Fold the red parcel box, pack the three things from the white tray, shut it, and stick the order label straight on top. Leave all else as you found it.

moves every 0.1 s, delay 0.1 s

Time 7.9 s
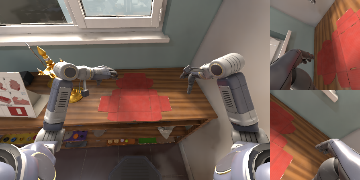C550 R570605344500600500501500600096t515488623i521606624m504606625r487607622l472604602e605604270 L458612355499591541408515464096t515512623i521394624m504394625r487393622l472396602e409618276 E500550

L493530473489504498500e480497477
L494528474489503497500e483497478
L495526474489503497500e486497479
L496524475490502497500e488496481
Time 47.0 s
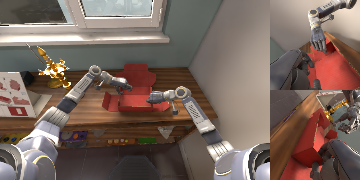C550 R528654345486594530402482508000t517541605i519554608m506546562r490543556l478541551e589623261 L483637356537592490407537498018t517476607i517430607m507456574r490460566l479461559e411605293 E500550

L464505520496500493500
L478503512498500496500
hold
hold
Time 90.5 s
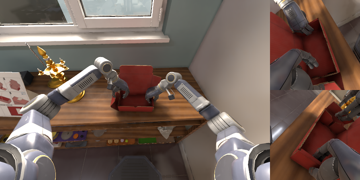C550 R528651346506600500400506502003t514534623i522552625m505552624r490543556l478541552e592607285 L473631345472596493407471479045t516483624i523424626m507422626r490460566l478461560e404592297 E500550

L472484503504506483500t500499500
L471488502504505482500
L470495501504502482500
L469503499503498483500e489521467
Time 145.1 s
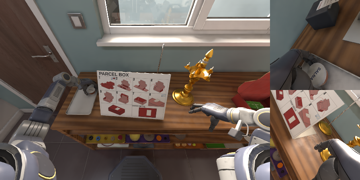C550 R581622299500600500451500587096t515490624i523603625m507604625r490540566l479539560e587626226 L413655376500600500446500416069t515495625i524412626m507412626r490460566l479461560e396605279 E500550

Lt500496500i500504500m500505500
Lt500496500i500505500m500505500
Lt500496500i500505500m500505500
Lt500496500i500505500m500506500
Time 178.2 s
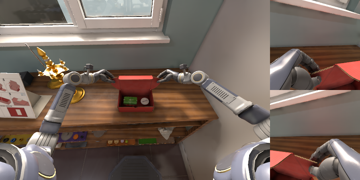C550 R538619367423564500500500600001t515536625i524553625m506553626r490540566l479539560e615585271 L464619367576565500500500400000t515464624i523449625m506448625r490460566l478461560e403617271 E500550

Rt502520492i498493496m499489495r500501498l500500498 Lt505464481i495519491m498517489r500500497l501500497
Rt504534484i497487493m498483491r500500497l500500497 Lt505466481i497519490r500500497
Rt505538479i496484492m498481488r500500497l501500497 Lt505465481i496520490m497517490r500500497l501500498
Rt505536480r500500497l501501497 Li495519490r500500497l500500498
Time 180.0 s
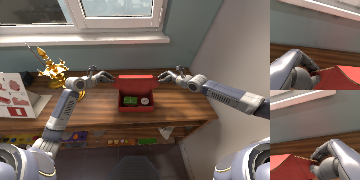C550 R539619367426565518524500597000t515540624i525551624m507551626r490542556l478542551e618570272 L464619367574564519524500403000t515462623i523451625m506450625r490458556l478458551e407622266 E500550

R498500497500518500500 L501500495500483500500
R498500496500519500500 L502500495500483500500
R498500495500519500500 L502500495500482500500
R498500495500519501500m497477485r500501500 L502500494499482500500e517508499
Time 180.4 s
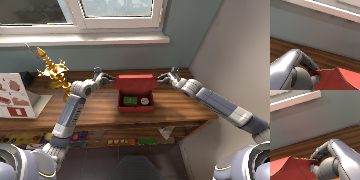C550 R538619366434565539551500586000t514540623i525551624m507553626r490542556l478542551e612597267 L464619366566564539551500414000t514461623i523451625m506448626r490458556l478458551e416628262 E500550

R497500493500519501500 L503500493499482500500t506466482m498520487r500499500e515506501
R496500492500518500500 L503500492500482500500e515506501
R495500490500518500500e480517512 L505501490500482500500e515505502
R492500487500517500500t508534481i495486493m497475483 L508500488500483500500
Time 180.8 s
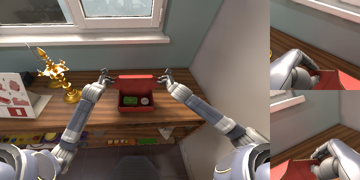C550 R538619364445564554570500571000t513541623i524550624m507554627r490543556l478542551e605606268 L464619364555565553570500428000t513461623i523451625m507447626r490457556l478458551e421630261 E500550

R489500486500514500500 L511500486500486500500
R486500486499510500500 L514500486500490500500t507467482m497522486
R487500489499506500500 L513500490500495500500
L509500495
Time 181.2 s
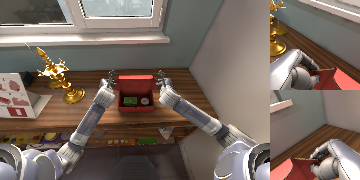C550 R535619359460564565585499553000t515540623i526551624m507552626r490543556l478542551e595612274 L467619359540564565585500447000t514461623i524450625m507448625r490457556l478458551e427632263 E500550

R495500497t507535480i493483491m497478485 L505500498
R496500498
hold
hold
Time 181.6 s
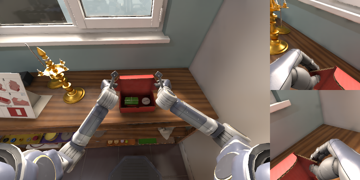C550 R534619358461564566586499552000t516540623i524552625m507551625r490543556l478542551e595612274 L468619358540564565585500448000t514461623i524450625m507448625r490457556l478458551e428632263 E500550

hold
R494500497t505531484i496484492m498481488 L506500498t505470486i494518491m498518489
R491500496t502515494i498493497m499491495 L509500496t502486495i498508497m499509496
R490500495t500499500i501500500m500501500 L511500496t500501500i499500500m501500500
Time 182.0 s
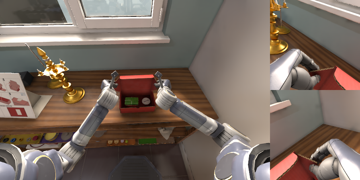C550 R533619358461564566586499552000t516540623i523553625m506551625r490543556l478542551e594612275 L469619358540565565585500448000t514461623i524450625m506448625r490457556l478458551e428632264 E500550

R489501496t500499500i501501500m500502500 L511500496t500501500i499499500m500498500
R489500496t499498499i500501499m500503500e496499506 L511500497t499502500i500497500m500497500
R490501496t499498499i500502499m500504500e497498506 L511501497t499503500i500496500m500496500
R489501497t499494500i500504499m500509500r500499502l500499501 L511501498t500507500i500490500m500491500r500501502l500501501
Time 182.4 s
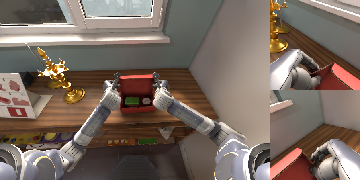C550 R530619357461564566586499552004t516536624i524558626m506553625r490543556l478542551e592613277 L472619357540564565585500448002t515463624i524445626m507446626r490457556l478458551e429632265 E500550

R489501498t499494500i500504499r500500504l501497503 L511500499t500504500i500491499m499491499r500502506l501502505
R490501499t499496500r500499503l501498506 L510500500i499496497m499492499r500501504l500501503
R491501499t499500501r500498506l500499504 L509500500r500503504l501501505
R493501499t500501501l500500502 Lt501500501i499504498r500502504l501501504
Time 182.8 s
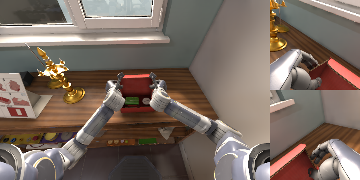C550 R527619356460564566585500552018t515530624i524566625m506562625r490542560l479540554e590613279 L476619356540564565585500448019t514468624i524433626m506435625r490459561l478460555e429631267 E500550

Ri499495499r500499505l500500502 L504500499i499506499m500501500
Rt500503499i499498499l501499503 Li499507499m500503500l500500502
Rt501508498i499496499m500497499r500500501l501500502 Li499508499m500504501r500499502l500500501
Rr500500498l501500499 Li500508499
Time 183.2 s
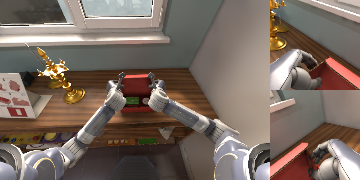C550 R525619356460564566586500552018t515531624i524567625m506562625r490540565l478539558e589613280 L477619356540564565585500448020t515468624i523432625m506435625r490461564l479461559e430631268 E500550

Rr500500497 Li500508499
Rt500503499e492512492 Li500508499
Rr500501498l500500499e483524483
Re478526480 Li499507499
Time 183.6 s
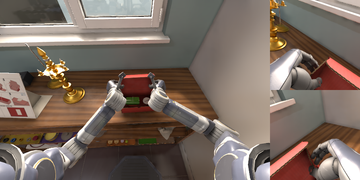C550 R525619356460564566586500552012t516536623i523569626m506559624r490540563l479539557e588615278 L477619356540564565585500448016t515468625i524437625m506438626r490460566l479461559e430631267 E500550

Re476524480 Li499506499
Rr500500499e475522480
Rl500501499e475519481
Re475517482
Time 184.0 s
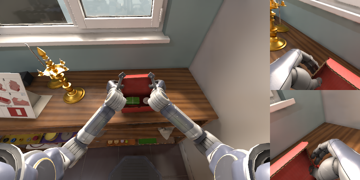C550 R526619356461564566586500552012t516537623i523569626m506559624r490541562l479539556e578626269 L477619356540564565585500448015t515468625i523439625m506438626r490460566l479461559e430631268 E500550

Re475514484 Li500504499
Re477511485
Re479509487
Re480508488
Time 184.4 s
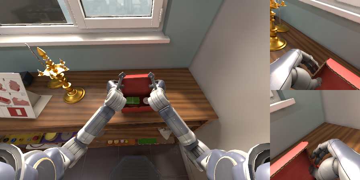C550 R526619356461564566586500552012t516537623i523569626m506559624r490541561l478540555e565633261 L477619356540564565585500448015t515468625i524439626m506438626r490460566l479461559e430631268 E500550

Re482506490 Li499503499
R502501498500494500500t499500500i500496499m500501500 L498500498500506500500t500508500i500495499m500492500
R512500495499486500500t500493501i500500499m500507501r500500502l501500501 L489500494499513500500t500513500i500487499m500487500e492506476
R517499493499482500500t499485501i500505500m500514501r500499503l500500502 L483499493499518500500i500486499e491507469
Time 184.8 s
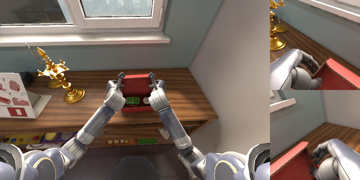C550 R526619356459564564584500554012t516536623i523568625m506559624r490541561l478540555e560635257 L476619356542564564584500445018t515470625i524437625m506436626r490460566l479461559e429631266 E500550

R516498495500481500500t500484501i500507500m500514501r500499504 L483498495500519500500i499490499
R514499499500481500500i500506500r500500502l500500502 L485498498500519500500i500497501
R512499502500481500500t500495500r500500502 L488498502500519500500t500501500
R511499504500481500500i500501500 L489499504500519500500i500502501
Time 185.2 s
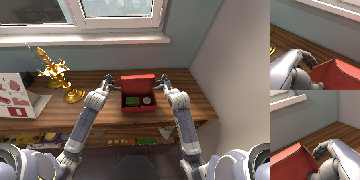C550 R532619354442565549565501576039t515520624i524575625m506574625r490540565l478540558e560636250 L470618354558565549565499424042t515481625i523423624m506425626r490460566l479461559e426634255 E500550

R510499504500481501500i500499500l500499501e510497510 L490499504500519500500e477492502
R509499504500481501500 L491499504501519500500e474489505
R507499505501481500500 L492500505500519500500e473487508
R507500506501482500500l501500501 L492500506500518499500e473485512
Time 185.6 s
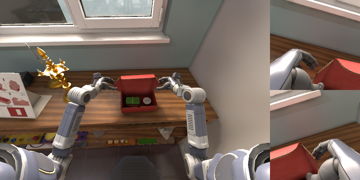C550 R537619356429565528537501593041t515519624i523575625m506575625r490540566l478539559e568634255 L465618356571565528537500407041t515481625i523425625m506425626r490460566l479461559e414629256 E500550

R507500507500482500500 L493500507500518499500e475483514
R506500508500481500500 L494500507500519500500
R505500508500481500500 L496499507500519500500
R504500509500481500500 L497499508500519500500
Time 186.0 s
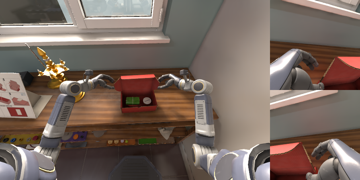C550 R539619358424565510513500599041t515519624i523575625m506575625r490540566l479539560e575630262 L463619358576565509513499401041t515481625i523425625m506425626r490460566l479461559e406623261 E500550

R504499510500482501500 L497499510500519499500
R501500510500482501500 L499500511500518499500
R496501511500481500500 L503501511500518500500
R493500511500482500500 L507501511501519500500
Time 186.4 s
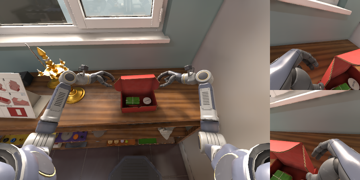C550 R541619362424564487484501599041t515519624i523575625m506575625r490540566l479539560e582622273 L462619362575564487484499401041t515481625i523425625m506425626r490460566l479461559e401615272 E500550

R490501511500482500500 L510501511501519500500
R491501508501486500500 L509500508500514500500
R496499503501494500500 L505499503
R499499499
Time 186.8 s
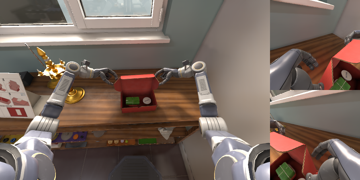C550 R537620366430564467458500591042t515518624i523575625m506575625r490540566l479539560e583612286 L465619366569564467458499409041t515481625i523425625m506425626r490460566l479461559e404606285 E500550

hold
hold
L500500499500500500500
R499500500499499500500 L501500498
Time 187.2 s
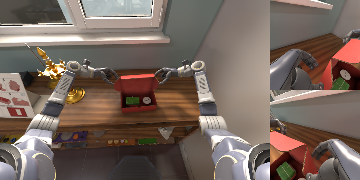C550 R537620366430564468458500591042t515518624i523575625m506575625r490540566l479539560e583612286 L465619366569564467458499409041t515481625i523425625m506425626r490460566l479461559e404607286 E500550

R493500504499495500500 L507500494500495500500
R486499507500491500500 L514500490499491500500
R482499499501494500500 L518499490499494500500e499507491
R481499489504498500500 L521498493500498500500
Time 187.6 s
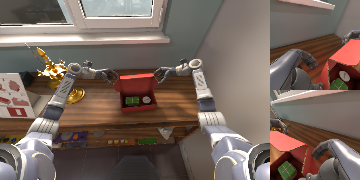C550 R534620368433564462451501587042t515518624i523575625m506575625r490540566l479539560e581608291 L468619364571564471464498407041t515481625i523425625m506425626r490460566l479461559e404610282 E500550

R487501484510500501500t501502500 L522498493502499500500
R493501483513500502500i501501501 L523500491505500500500t504496500
R495501487509499501500 L518501487510500500500t506492500
Rt500505500i501500501m500498500r500500499 L510502487513500501500t506491500
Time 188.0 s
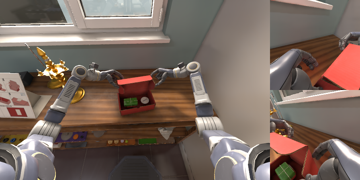C550 R529620363433568471451488586042t515518624i523574625m506575625r490540566l479539560e579616283 L478619361571566476465503406046t512486625i523425625m506425626r490460566l479461559e405614278 E500550

Rt499500500i501501500m500499500 L503501492509499501500t504493499
Rt500499500m500501500 Lt503494499
Rm500501500 L501500498
hold
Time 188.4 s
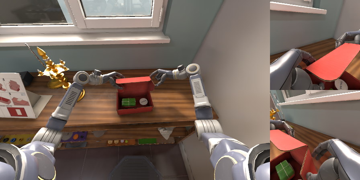C550 R529620363433568471450487586040t515519624i524575626m506575625r490540566l479539560e579616283 L480620358571569483466513407041t516481624i523425625m506425626r490460566l479461559e407617275 E500550

Rt500499500 Lt501497500
Lt501498500
hold
R501499498 Lt500498500r500501500
Lt500499500
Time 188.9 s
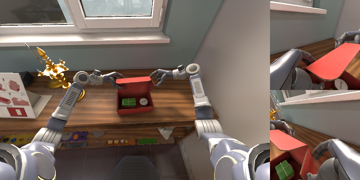C550 R529620363433568471450487586042t515518624i524575625m506575625r490540566l479539560e579616283 L480620358571568483466513407040t516480624i523425625m506425626r490460566l479461559e406617275 E500550

hold
R500499499 Lt500499500
Lt499499500
R497499498499500500500 L501500498500500500500
R493499497496499500500
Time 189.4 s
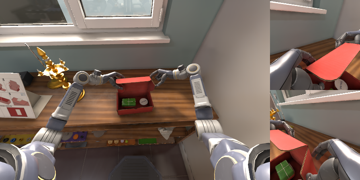C550 R529620362433568471450487586042t515518624i524575625m506575625r490540566l479539560e579616283 L480620358571568483466513407041t516481624i523425625m506425626r490460566l479461559e406617275 E500550

R490499496496498500500t500501500e501495505
R490499495499498500500t501501500 L500499499
R490499495501499500500
R489499495502500500500 Lr500499500
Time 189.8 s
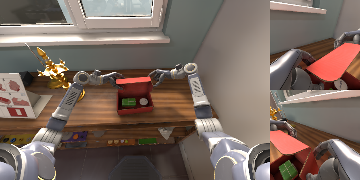C550 R525620361434567467448491585043t514518624i524576625m506575625r490540566l479539560e579616284 L480620358571568483466512407041t515481624i523425625m506425626r490460566l479461559e406617275 E500550

R491500496502500500500i500498500
R495500497
Rt501502500 Lt499499500
hold
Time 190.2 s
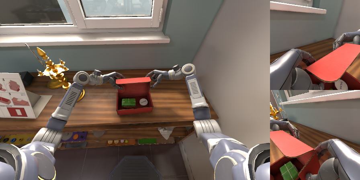C550 R522620360434568468448489585043t515518624i524576626m506575625r490540566l479539560e578617283 L480620358571568483466512407042t515482625i523425625m506425626r490459566l479461559e406617275 E500550

hold
R500502490508501501500 L501502489507500501500
R501504481516502502500 L502504479514500501500e505518471
R501504480518502502500i499498500 L501504477516500501500
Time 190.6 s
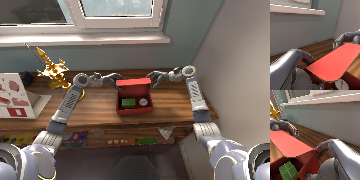C550 R522621357432570477449478583042t515518624i524575626m506575625r490540566l479539560e577622276 L480621354570570490466522409042t514482625i523425625m506425626r490459566l479461559e407621268 E500550

R501504483517501502500t501502500 L500504480516500502500r500501500
R502507486516500502500t501502500 L499507484516500502500t500498500
R502508488515500502500i500497499 L499509486516500501500t500498499
R501509488515500501500 L498509486516500501500
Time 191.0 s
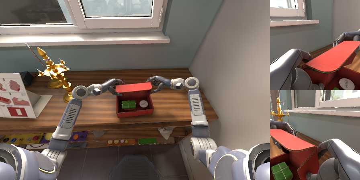C550 R523624352431572494451459577041t516519624i523576626m506575625r490540566l479539560e573628267 L479623348569572506465540415042t515482625i523425625m506425626r490460566l479461559e413628258 E500550

R501509487516500501500t500501500 L497509486516500502500
R501510487516500502500 L496509487516500502500t500498500
R501511488516499502500 L495510488515500502500
R501513489516499501500t500499500i500495500 L493511489515501502500
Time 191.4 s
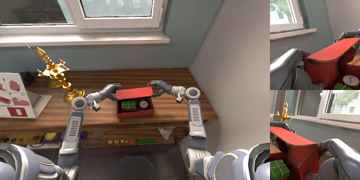C550 R523627348429570512452440565041t515520624i524577625m506575625r490540566l479539560e567634257 L478627344567570524464559428042t515481624i523424626m506425626r490460566l479461559e428635243 E500550

R501513490516500501500 L493512490516501502500
R501513491515500502500i500494500 L493513491516500502500
R500513492514499502500 L494512491515500502500
R500509495509499500500i500494499 L496507494509501501500t500499500
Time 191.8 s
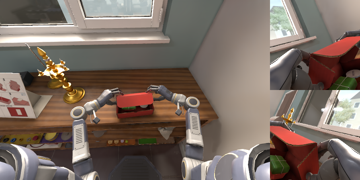C550 R524632345428563528454425548042t515519624i524577626m506575625r490540566l479539560e560636248 L475632341566563541463574444041t515481624i523425626m506425626r490460566l479461559e451637237 E500550

hold
R499502499500500500500i499494499 L499501499
Ri499494499 Lt501500501
hold
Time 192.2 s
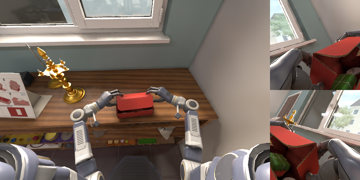C550 R524633344428561532454423544042t515518624i524576625m506575625r490540566l479539560e558636246 L474633340566562544462577448041t515481624i523425626m506425626r490460566l479461559e456636237 E500550

Ri499494500
Lt500499500
L500501499
Lt500499499
hold
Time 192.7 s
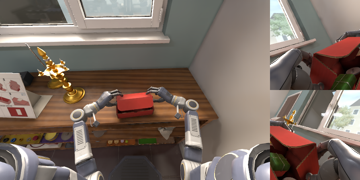C550 R524633344427561532454423544042t515518624i524575626m506575625r490540566l479539560e558636246 L474634340566562543462577448041t515481625i523425626m506425626r490460566l479461559e456636237 E500550

Lt500500499
Ri500495499
hold
Lt501500500
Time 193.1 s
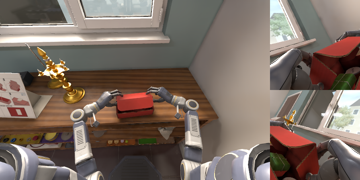C550 R524633344427561532454423544042t515518624i524575626m506575625r490540566l479539560e558636246 L474634340566562543462577448041t515481624i523425626m506425626r490460566l479461559e456636237 E500550

Rt500501500
Ri499495499
Re494501503
Re490501504 Lt501500501
hold
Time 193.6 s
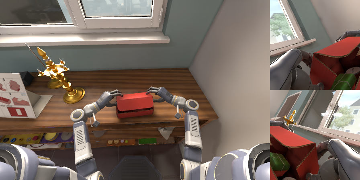C550 R524633344427561532454423544042t515518624i523575625m506575625r490540566l479539560e556637247 L474634340566562543462577448042t515482624i523425626m506425626r490460566l479461559e456636237 E500550

Re493500504
R500501499i500496499 Lt501499500
Re492500504
hold
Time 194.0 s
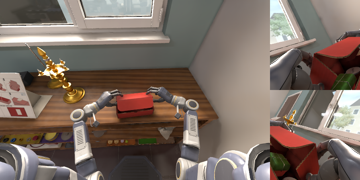C550 R524634344428561532454423544042t515518624i523574625m506575625r490540566l479539560e554637247 L474634340566562543462577448042t515482625i523425626m506425626r490460566l479461559e456636237 E500550

Re492499504
Re490499505 Lt500498500
Rt501502500i500496500
Ri500497500e492500504
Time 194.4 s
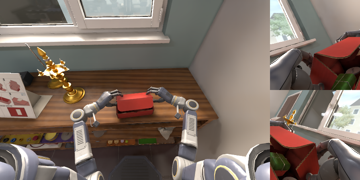C550 R524634344427561531454423544042t515518624i524574625m506575625r490540566l479539560e550637249 L474634340566562543462577448042t515482625i523425626m506425626r490460566l479461559e456636237 E500550

hold
R501499498e491499506
R516497495496498499500e495498511
R530493489493497498500i500496500 Lt501499499
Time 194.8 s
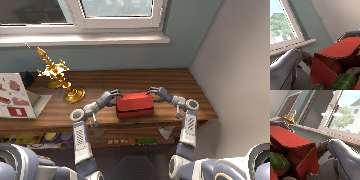C550 R525633344427562530454423544041t515519625i524575625m506575625r490540566l479539560e547636252 L474634340566562543462577448041t515481625i523425626m506425626r490460566l479461559e456636237 E500550

R529488476494501496500
R517485460496504494500t500499500 L501499499500500501500
R509484452497505493500i500499500 L498497495500503506500
R505484452498507494500i500499500 L495496492499507512500
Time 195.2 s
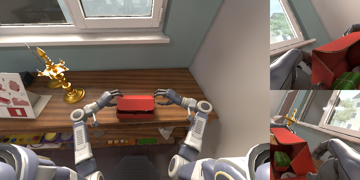C550 R535629330433569527450431552040t515519624i524573625m506575625r490540566l479539560e547637242 L474634339565563543460576448041t516480624i523425626m506425626r490460566l479461559e453636236 E500550

R492489459502509496500i500501500 L495496492498508515500t500501501
R477496467506511497500i500503500 L495496492498508516500t499501501e452499505
R467501475509513499500 L496495492498509516500e449495507
R462503481511513501500 L496496492498508515500i501502500e455493510
